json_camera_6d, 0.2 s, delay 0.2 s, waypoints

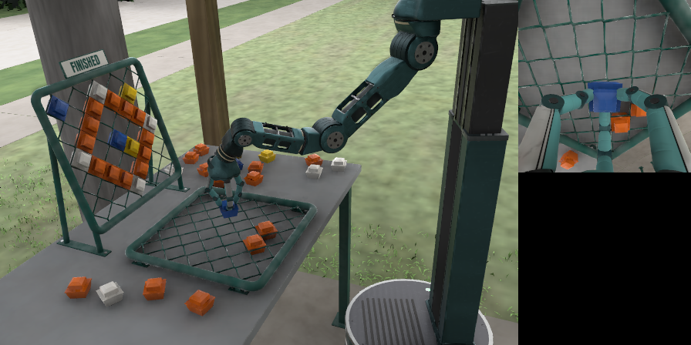R -95 92 1446, 8 90 43, 96 5 -28, 34, tips 0 -26 152, 24 14 152, -19 11 151. Base. Camera 803, -7 -90 -43
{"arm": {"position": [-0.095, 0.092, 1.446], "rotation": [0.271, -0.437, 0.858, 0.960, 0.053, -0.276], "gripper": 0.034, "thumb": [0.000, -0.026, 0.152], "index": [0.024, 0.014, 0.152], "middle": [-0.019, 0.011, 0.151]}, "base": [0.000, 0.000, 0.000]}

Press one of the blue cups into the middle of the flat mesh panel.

{"arm": {"position": [-0.108, 0.113, 1.432], "rotation": [0.189, -0.441, 0.877, 0.979, 0.018, -0.201], "gripper": 0.019, "thumb": [0.000, -0.006, 0.143], "index": [0.001, -0.003, 0.139], "middle": [0.000, 0.000, 0.140]}, "base": [0.000, 0.000, 0.000]}
